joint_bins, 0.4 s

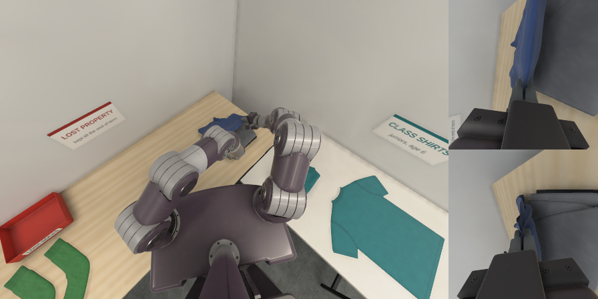R joints 22 51 60 36 94 40 -47, 613 -255 888, 66 43 -62, -51 -34 -79, 8. L joints -51 58 36 65 81 -47 -104, 500 -92 885, 78 19 -60, -52 -33 -79, 8. Torso joints 802. Base. Camera 8 -14 1659, 47 -9 -88, -18 -98 0

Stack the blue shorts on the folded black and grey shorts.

138 138 134 121 132 137 113 15 115 144 126 118 135 121 133 14 128 128 128 128
